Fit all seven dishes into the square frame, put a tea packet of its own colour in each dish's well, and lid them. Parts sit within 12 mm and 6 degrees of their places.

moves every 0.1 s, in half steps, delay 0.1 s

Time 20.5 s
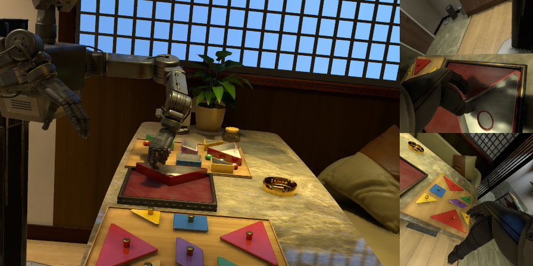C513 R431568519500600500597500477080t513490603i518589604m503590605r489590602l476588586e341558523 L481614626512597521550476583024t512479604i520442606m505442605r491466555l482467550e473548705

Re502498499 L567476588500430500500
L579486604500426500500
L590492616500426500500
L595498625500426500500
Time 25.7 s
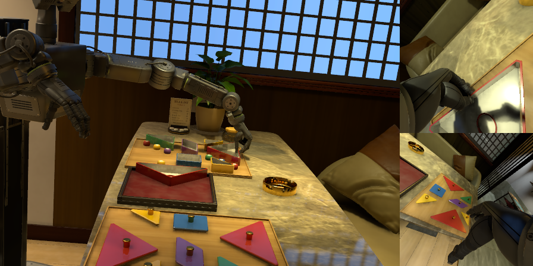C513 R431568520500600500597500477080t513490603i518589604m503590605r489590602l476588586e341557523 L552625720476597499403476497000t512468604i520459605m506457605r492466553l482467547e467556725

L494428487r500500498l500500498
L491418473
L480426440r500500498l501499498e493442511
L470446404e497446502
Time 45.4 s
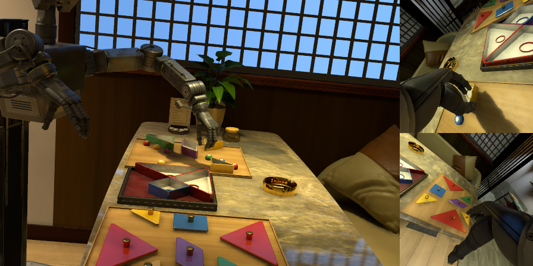C513 R431568520500600500597500477080t513490603i518589604m503590605r489590602l476588586e341558523 L516610683497600503428496569024t513479604i520442605m505443605r492466555l482467550e450546751

L534500667498500497500e446516547
L533500665498500497500e456514536
L533500665498500497500
L531502663
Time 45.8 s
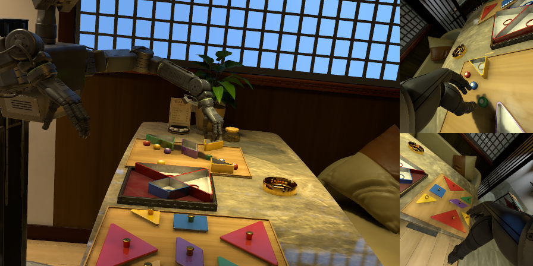C513 R431568520500600500597500477080t513490603i518589604m503590605r489590602l476588586e341557523 L522610711498600501428498569024t513479604i520442605m505443605r492466555l482467550e441549758

L529508648
L524518628501500497500
L518530595501500497500
L511538564
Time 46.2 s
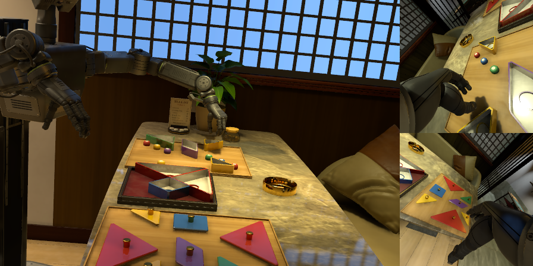C513 R431568520500600500597500477080t513490603i518589604m503590605r489590602l476588586e341557523 L527612735499600500428499569024t513479604i520442605m505443605r492466555l482467550e441552758

L506538534501500497500
L502530515
L499518503
L497508499500500500500
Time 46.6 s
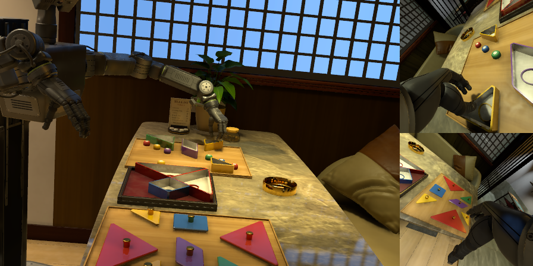C513 R431568520500600500597500477080t513490603i518589604m503590605r489590602l476588586e341557523 L528619741500600500428500569024t513479604i520442605m505443605r492466555l482467550e442554757

hold
hold
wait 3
L498498497
hold
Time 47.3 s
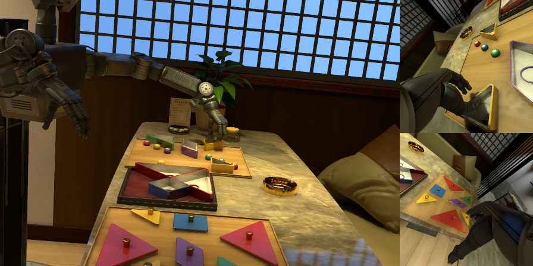C513 R431568520500600500597500477080t513490603i518589604m503590605r489590602l476588586e341557523 L528619741500600500428500569024t513479604i520442605m505443605r492466555l482467550e442554757

hold
hold
hold
L497506499t500495500i500505500m500505500
L497514499
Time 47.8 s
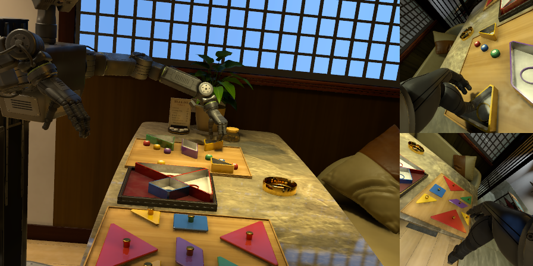C513 R431568520500600500597500477080t513490603i518589604m503590605r489590602l476588586e341557523 L528619741500600500428500569024t513479604i520443605m505443605r492466555l482467550e442554757

L499524498t500495500i500506500m500505500
L500528500t500496500i500506500m500505500
L500526500t500496500i500506500m500505500
L498520501t500496500i500506500m500505500
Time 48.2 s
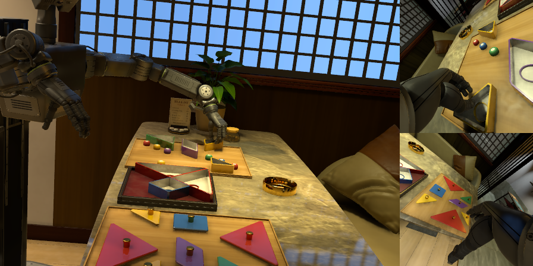C513 R431568520500600500597500477080t513490603i518589604m503590605r489590602l476588586e341557523 L528623740500600500428500569010t513473604i520450606m505450605r492466555l482467550e443556756

Lt500496500i500506500m500505500
Lt500495500i500506500m500505500
Lt500495500m500505500
Lt500493498i498506498m500503499
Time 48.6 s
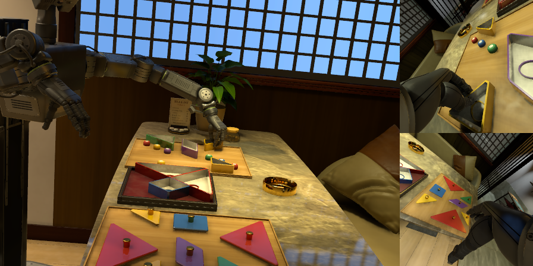C513 R431568520500600500597500477080t513490603i518589604m503590605r489590602l476588586e341557523 L528625740500600500428500569001t513469605i521456606m505456606r492466555l482467550e444557756

Lt503476488i496512494m499510493r500500498l500500498
Lt505463476i494518490m498516488l501500498
L498492501t507460471i494520488m497518487r500500498
L497482499t507459472i493520489m497519488r500500498l501499498e501484502
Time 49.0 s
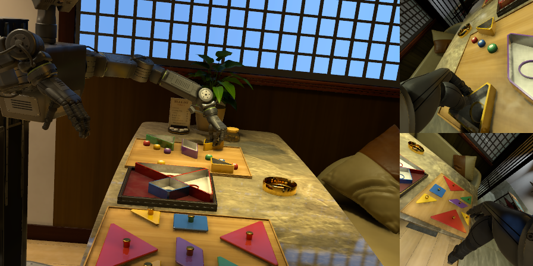C513 R431568520500600500597500477080t513490603i518589604m503590605r489590602l476588586e341557523 L528626740500600500428500569000t512467604i520459605m506457604r492466554l482467548e444557756

L497464499t508461473i493521488m497520487r500500498e496478505
L497448499r500500498l500500498e491478508
L495434496500508500500e489478509
L493426488500518500500r500500498l500500498
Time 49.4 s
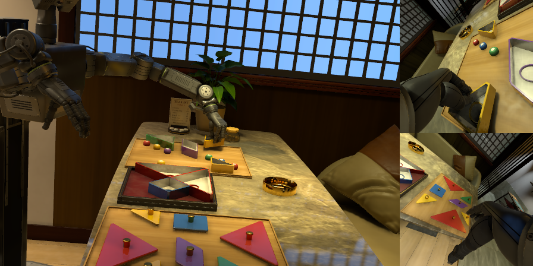C513 R431568520500600500597500477080t513490603i518589604m503590605r489590602l476588586e341557523 L528620740500600500428500569000t512467604i520458605m506457605r492466551l482467546e442553757

L482434462500536500500
L469448434500552500500
L460466412500564500500r500499498l500499498
L455480399500568500500
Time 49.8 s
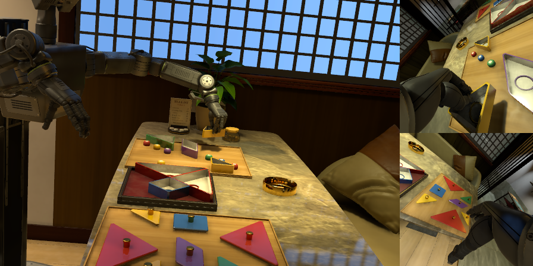C513 R431568520500600500597500477080t513490603i518589604m503590605r489590602l476588586e341557523 L525610733500600500444500583000t512467604i520459605m506457605r492466550l482467545e442551757

L447490385500566500500
L441496372498564501500e519496486
L437498365498562501500m497520486r500499499l500499500e525494480
L437498362498562501500e532494471
